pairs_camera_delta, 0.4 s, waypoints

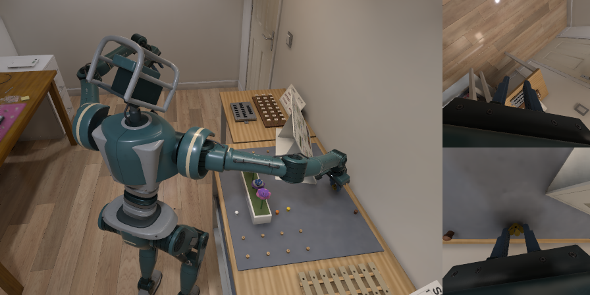R 524 176 1311, 27 63 73, -45 -58 68, 29. L -343 -434 1582, 29 41 87, 53 -82 21, 30. Base. Camera 1000, 2 -77 -64

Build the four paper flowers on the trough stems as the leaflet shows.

R: position x=-13 y=-134 z=-59 rotation rx=+0.3 ry=-4.1 rz=-3.7 grip=-3 | L: position x=+0 y=+0 z=+0 | base forward=+0 left=+0 turn_left=+0.0
